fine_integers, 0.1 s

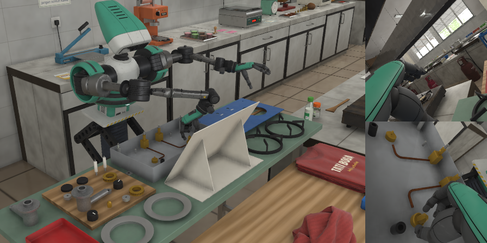R 481 26 44, 0 1 -100, -72 -69 0, 15, tips 15 26 125, 16 68 125, 7 43 74, -10 40 66, -22 40 59. L 556 495 222, 64 30 -71, -64 -30 -71, 96, tips 15 12 123, 21 -106 124, 4 -106 125, -13 -107 122, -28 -104 102. Base. Camera 1584 -1305 872, -60 70 -40, 76 65 0
48147,2579,4391,-28839,12341,55,1453,1540,2595,12464,1555,6769,12516,663,4326,7385,-987,4034,6618,-2164,3951,5942,55636,49501,22204,-20490,12947,-5412,9600,1506,1201,12308,2108,-10571,12422,399,-10625,12529,-1252,-10689,12155,-2812,-10443,10219,0,0,0

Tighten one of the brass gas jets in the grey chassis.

48164,2571,4413,-28824,12378,10,814,1540,3145,12464,1555,6419,12516,656,4356,7360,-991,4045,6555,-2176,3965,5891,55616,49511,22241,-20486,12942,-5417,9600,1506,1201,12308,2108,-10565,12424,399,-10619,12530,-1252,-10691,12154,-2811,-10440,10220,-5,-9,2
